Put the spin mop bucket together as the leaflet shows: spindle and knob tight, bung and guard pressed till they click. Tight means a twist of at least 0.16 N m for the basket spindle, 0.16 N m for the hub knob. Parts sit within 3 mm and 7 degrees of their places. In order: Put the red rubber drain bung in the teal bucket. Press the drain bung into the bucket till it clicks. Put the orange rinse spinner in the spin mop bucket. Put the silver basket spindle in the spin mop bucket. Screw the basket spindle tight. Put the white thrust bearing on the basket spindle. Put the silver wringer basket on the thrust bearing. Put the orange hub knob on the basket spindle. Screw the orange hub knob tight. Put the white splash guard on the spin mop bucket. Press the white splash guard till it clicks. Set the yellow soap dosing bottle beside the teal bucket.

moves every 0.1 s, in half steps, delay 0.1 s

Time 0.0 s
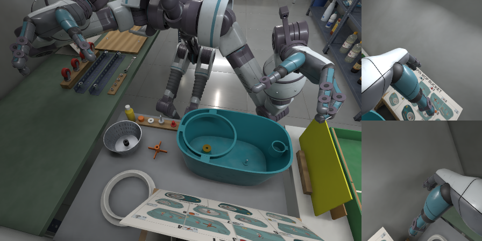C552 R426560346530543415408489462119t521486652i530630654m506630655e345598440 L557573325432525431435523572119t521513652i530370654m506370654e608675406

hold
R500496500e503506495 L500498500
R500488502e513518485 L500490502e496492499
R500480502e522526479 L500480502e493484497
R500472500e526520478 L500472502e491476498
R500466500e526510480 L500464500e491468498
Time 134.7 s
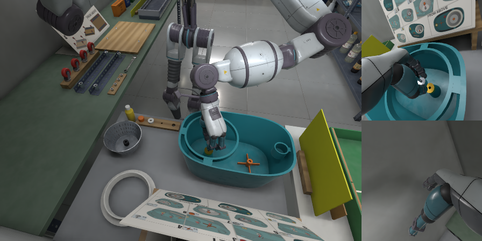C552 R426491345530543415408489462119t521486652i530630654m506630655e388571435 L525657348500600501455499589018t521462653i534423655m508422654e621586410

hold
hold
L500500502
hold
hold
L500502500
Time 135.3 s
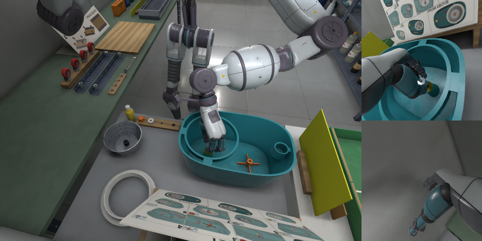C552 R426491346530543415408489462119t521486652i530630654m506630655e388571435 L525658348500600500454500589018t521462653i534423655m508422654e620586410

L500506502500498500500
L500510502498498502500
L500512502
L502510502
L502510500498500502500
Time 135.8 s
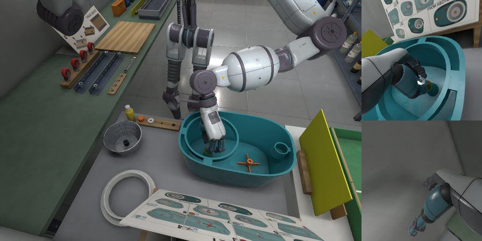C552 R426491346530543415408489462119t521486652i530630654m506630655e388571435 L525660349499600499453500588018t521462653i534423655m508422654e620587411

L502510500
L500510500
L500510500
L500512500
L500512502
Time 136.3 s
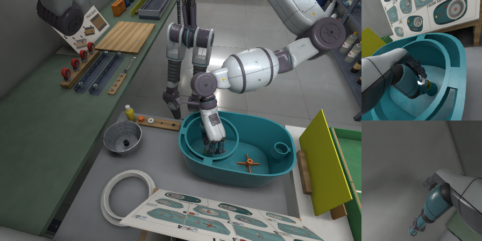C552 R426491346530543415408489462119t521486652i530630654m506630655e388571435 L525663349498600499453500588018t521462653i534423655m508422654e620588412

L500510502
L500500500
hold
hold
hold
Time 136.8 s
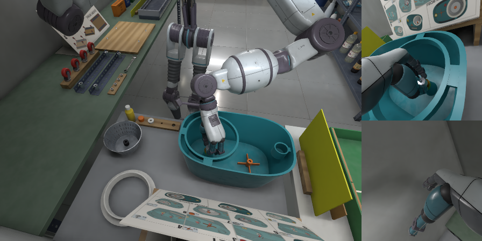C552 R426491346530543415408489462119t521486652i530630654m506630655e388571435 L525664349498600498453500588018t521462653i534424655m508422654e620589412

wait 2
Lt500493499i499504499m500503499
Lt500499500i501500500m499500500
Lt500505500i503496500m497496500
Lt501504500i502496500m497497500
Lt504503500i499496500m496500500
Lt506500500i496496500m495503500
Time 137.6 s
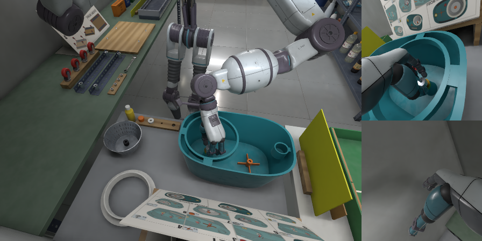C552 R426491346530543415408489462119t521486652i530630654m506630655e388571435 L525664349498600499453500588026t521466653i536420655m506419654e620589412

Lt507499500i495497500m495505500
Lt505497500i496499500m497504500
Lt502494499i497502499m501505499
Lt499491498i497506499m504505499
Lt498490498i498507499m504506499
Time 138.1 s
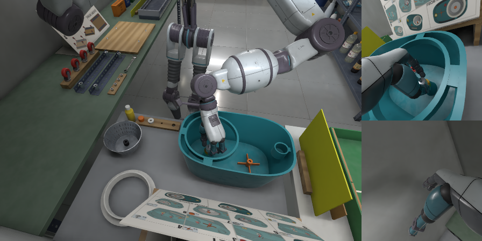C552 R426491346530543415408489462119t521486652i530630654m506630655e388571435 L525664349498600499453500588019t528462653i530419655m502426654e620589412

Lt496493499i499506500m503503500
Li501506499m502502499
Lt495493499i502507499m503500499
Lt493493498i503508499m504500499
Lt492493498i504508499m505499499
